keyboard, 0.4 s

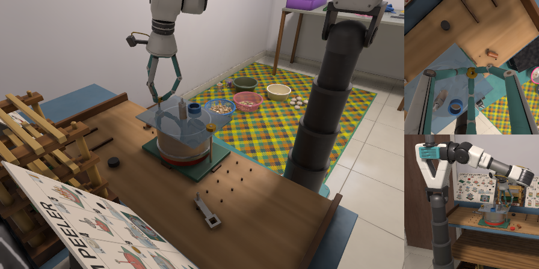R -143 383 704, -18 98 3, 33 3 94, 19, tips 0 -17 198, 14 7 198, -14 7 198. Base. Camera 567, -1 60 80, 100 2 0

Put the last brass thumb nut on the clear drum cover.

> a2 r3 w2 x15
